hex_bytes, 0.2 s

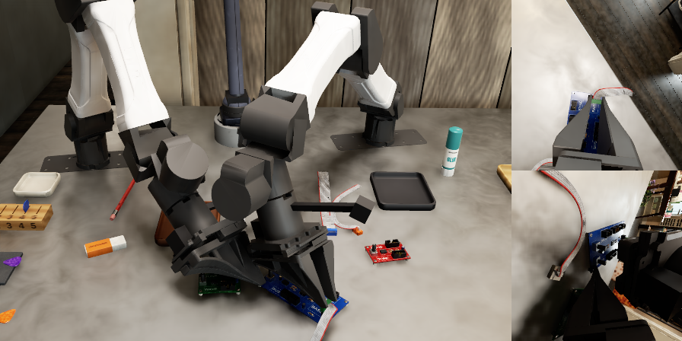R 6 534 589, 57 57 -60, 54 -80 -25, 0. L 95 512 528, 29 88 -37, -72 -5 -69, 16. Camera 550, 0 52 86, 100 0 0

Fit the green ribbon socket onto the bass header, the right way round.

800800800800800800FFF7ED8058047F77E47FBEAE
